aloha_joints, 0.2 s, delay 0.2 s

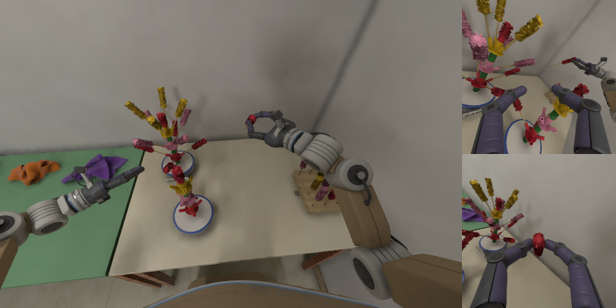R joints 15 10 -8 115 -35 -41 101, 534 -124 414, 85 48 -22, 53 -78 34, 14, tips 0 -16 146, 0 15 146. L joints 7 31 8 78 -64 23 142, 455 255 305, 59 -80 -5, -61 -48 63, 41, tips 0 29 146, 0 -29 146. Torso joints 637. Base. Head -6 49. Camera 92 -7 764, 66 -7 -75, -10 -99 0
[0.129, 0.538, 0.144, 1.369, -1.124, 0.409, 2.486, 0.33, 0.000, 0.029, 0.146, 0.000, -0.029, 0.146, 0.259, 0.170, -0.143, 2.007, -0.609, -0.716, 1.766, 0.11, 0.000, -0.016, 0.146, 0.000, 0.015, 0.146, 0.637, 0.000, 0.000, 0.000, -0.100, 0.849]

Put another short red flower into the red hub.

[0.270, 0.444, -0.007, 1.439, -0.996, 0.182, 2.318, 0.32, 0.000, 0.029, 0.146, 0.000, -0.029, 0.146, 0.540, 0.176, -0.254, 1.743, -0.938, -0.687, 1.919, 0.00, 0.000, -0.008, 0.143, 0.000, 0.004, 0.143, 0.637, 0.000, 0.000, 0.000, -0.102, 0.850]
